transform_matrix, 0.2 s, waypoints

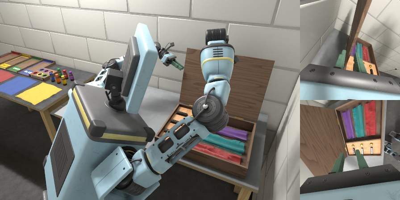R 579 -45 424, 28 20 -94, -77 -54 -34, 35. L 658 322 296, 43 -80 -41, -79 -56 26, 26. Base. Camera -53 -690 891, 36 75 -56, 89 -45 -3
right matrix: 0.577 -0.767 0.280 0.579 -0.817 -0.543 0.196 -0.045 0.002 -0.342 -0.940 0.424; gripper: 0.035
left matrix: 0.440 -0.788 0.430 0.658 -0.212 -0.557 -0.803 0.322 0.873 0.263 -0.412 0.296; gripper: 0.026
base: 0.000 0.000 0.000

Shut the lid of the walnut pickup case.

right matrix: 0.577 -0.767 0.281 0.579 -0.817 -0.542 0.197 -0.045 0.002 -0.343 -0.939 0.424
left matrix: 0.441 -0.786 0.433 0.669 -0.214 -0.561 -0.800 0.303 0.872 0.260 -0.415 0.288; gripper: 0.024
